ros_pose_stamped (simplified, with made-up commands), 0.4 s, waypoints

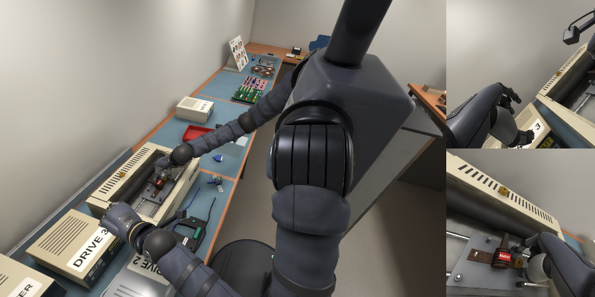R 522 -27 59, 0 0 -100, 96 -28 0, 1, tips 1 35 124, 29 58 126, 7 44 70, -10 41 63, -21 41 57. L 487 262 180, 57 -6 -82, -78 26 -56, 40, tips 15 -9 124, 15 -84 126, 6 -44 74, -10 -40 66, -22 -39 60. Base. Camera 130 491 764, 21 -74 -63, -93 -35 10
right_pose: {position: {x: 0.5224, y: -0.0265, z: 0.0592}, orientation: {x: -0.799, y: -0.602, z: 0.000, w: 0.001}}
right_gripper: {position: 0.0011}
right_thumb: {thumb_x: 0.0012, thumb_y: 0.0351, thumb_z: 0.1243}
right_index: {index_x: 0.0294, index_y: 0.0585, index_z: 0.1258}
right_middle: {middle_x: 0.0065, middle_y: 0.0438, middle_z: 0.0703}
right_ring: {ring_x: -0.0100, ring_y: 0.0405, ring_z: 0.0630}
right_little: {little_x: -0.0214, little_y: 0.0408, little_z: 0.0566}
left_pose: {position: {x: 0.4871, y: 0.2617, z: 0.1804}, orientation: {x: -0.572, y: 0.763, z: -0.204, w: 0.220}}
left_gripper: {position: 0.0395}
left_thumb: {thumb_x: 0.0152, thumb_y: -0.0094, thumb_z: 0.1245}
left_index: {index_x: 0.0150, index_y: -0.0842, index_z: 0.1257}
left_middle: {middle_x: 0.0065, middle_y: -0.0436, middle_z: 0.0737}
left_ring: {ring_x: -0.0099, ring_y: -0.0400, ring_z: 0.0661}
left_little: {little_x: -0.0216, little_y: -0.0392, little_z: 0.0596}
base: {forward: 0.0000, left: 0.0000, turn_left: 0.000}

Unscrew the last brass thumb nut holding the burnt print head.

right_pose: {position: {x: 0.5222, y: -0.0261, z: 0.0595}, orientation: {x: -0.799, y: -0.602, z: 0.000, w: 0.001}}
right_gripper: {position: 0.0119}
right_thumb: {thumb_x: 0.0169, thumb_y: 0.0285, thumb_z: 0.1245}
right_index: {index_x: 0.0154, index_y: 0.0645, index_z: 0.1261}
right_middle: {middle_x: 0.0065, middle_y: 0.0438, middle_z: 0.0699}
right_ring: {ring_x: -0.0101, ring_y: 0.0405, ring_z: 0.0624}
right_little: {little_x: -0.0209, little_y: 0.0409, little_z: 0.0561}
left_pose: {position: {x: 0.4870, y: 0.2618, z: 0.1805}, orientation: {x: -0.572, y: 0.763, z: -0.204, w: 0.220}}
left_gripper: {position: 0.0393}
left_thumb: {thumb_x: 0.0152, thumb_y: -0.0088, thumb_z: 0.1245}
left_index: {index_x: 0.0150, index_y: -0.0849, index_z: 0.1256}
left_middle: {middle_x: 0.0065, middle_y: -0.0436, middle_z: 0.0738}
left_ring: {ring_x: -0.0099, ring_y: -0.0401, ring_z: 0.0659}
left_little: {little_x: -0.0214, little_y: -0.0392, little_z: 0.0596}
